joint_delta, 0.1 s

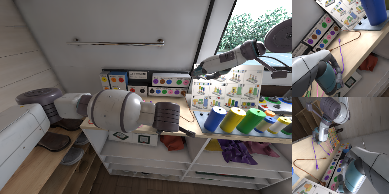R joints 148 75 -97 120 102 -48 -54, 708 -279 253, 64 -6 -77, 8 100 -1, 14, tips 24 34 133, 26 82 135, 9 54 93. L joints 116 24 -91 127 42 -99 79, 596 -74 3, 6 20 -98, -96 28 0, 0, tips 24 -50 134, 28 -67 135, 9 -56 79. Torso joints 289. Base. Head 0 35. Camera 263 0 454, 81 0 -58, 0 -100 0

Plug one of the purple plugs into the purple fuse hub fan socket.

R500500500500500500500501t500500500i500500500m500500501 L503500505501506497498508t500515501i498485500m500502512 B500500500
